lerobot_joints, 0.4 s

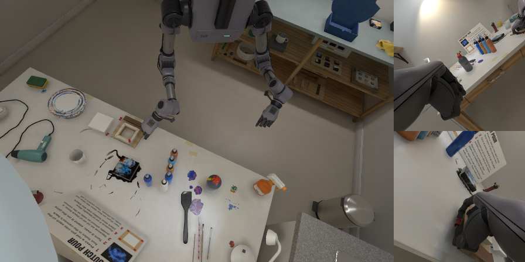R joints -11 3 97 -40 -67 44, 378 -398 752, -14 -31 -94, 78 -62 8, 7, tips 15 30 108, 22 59 109, 5 45 63, -12 43 56, -28 40 50. L joints -4 25 121 58 -62 -32, 471 230 904, 27 -27 -92, -65 65 -38, 0, tips 21 -44 80, 20 -47 124, 5 -44 74, -11 -40 66, -27 -38 60. Torso joints 462. Base. Camera 959 -369 1914, -43 21 -88, 18 97 14
{"right_j1.pos": -10.6, "right_j2.pos": 2.6, "right_j3.pos": 96.8, "right_j4.pos": -40.0, "right_j5.pos": -66.6, "right_j6.pos": 43.5, "right_grip.pos": 7, "right_thumb_x.pos": 14.7, "right_thumb_y.pos": 29.7, "right_thumb_z.pos": 107.9, "right_index_x.pos": 22.0, "right_index_y.pos": 58.9, "right_index_z.pos": 108.8, "right_middle_x.pos": 5.0, "right_middle_y.pos": 44.6, "right_middle_z.pos": 62.8, "right_ring_x.pos": -11.7, "right_ring_y.pos": 42.6, "right_ring_z.pos": 55.8, "right_little_x.pos": -27.7, "right_little_y.pos": 40.0, "right_little_z.pos": 50.4, "left_j1.pos": -4.1, "left_j2.pos": 25.3, "left_j3.pos": 121.4, "left_j4.pos": 57.9, "left_j5.pos": -62.2, "left_j6.pos": -32.1, "left_grip.pos": 0, "left_thumb_x.pos": 21.0, "left_thumb_y.pos": -44.1, "left_thumb_z.pos": 80.2, "left_index_x.pos": 20.4, "left_index_y.pos": -46.7, "left_index_z.pos": 124.4, "left_middle_x.pos": 5.0, "left_middle_y.pos": -43.7, "left_middle_z.pos": 74.1, "left_ring_x.pos": -11.3, "left_ring_y.pos": -39.7, "left_ring_z.pos": 66.1, "left_little_x.pos": -27.1, "left_little_y.pos": -37.7, "left_little_z.pos": 59.6, "t1.pos": 461.7, "forward.pos": 0.0, "left.pos": 0.0, "turn_left.pos": 0.0}

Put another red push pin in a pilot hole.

{"right_j1.pos": -12.6, "right_j2.pos": 4.1, "right_j3.pos": 103.4, "right_j4.pos": -34.4, "right_j5.pos": -64.4, "right_j6.pos": 33.0, "right_grip.pos": 0, "right_thumb_x.pos": 16.3, "right_thumb_y.pos": 35.9, "right_thumb_z.pos": 105.9, "right_index_x.pos": 22.0, "right_index_y.pos": 53.1, "right_index_z.pos": 106.0, "right_middle_x.pos": 5.0, "right_middle_y.pos": 44.6, "right_middle_z.pos": 62.7, "right_ring_x.pos": -11.6, "right_ring_y.pos": 42.7, "right_ring_z.pos": 55.6, "right_little_x.pos": -27.4, "right_little_y.pos": 39.7, "right_little_z.pos": 50.6, "left_j1.pos": -4.2, "left_j2.pos": 25.3, "left_j3.pos": 121.4, "left_j4.pos": 57.9, "left_j5.pos": -62.2, "left_j6.pos": -32.1, "left_grip.pos": 0, "left_thumb_x.pos": 21.0, "left_thumb_y.pos": -44.2, "left_thumb_z.pos": 80.0, "left_index_x.pos": 20.3, "left_index_y.pos": -47.4, "left_index_z.pos": 124.9, "left_middle_x.pos": 5.0, "left_middle_y.pos": -43.7, "left_middle_z.pos": 74.0, "left_ring_x.pos": -11.2, "left_ring_y.pos": -39.7, "left_ring_z.pos": 66.1, "left_little_x.pos": -26.8, "left_little_y.pos": -37.7, "left_little_z.pos": 59.8, "t1.pos": 461.7, "forward.pos": 0.0, "left.pos": -0.1, "turn_left.pos": 0.0}
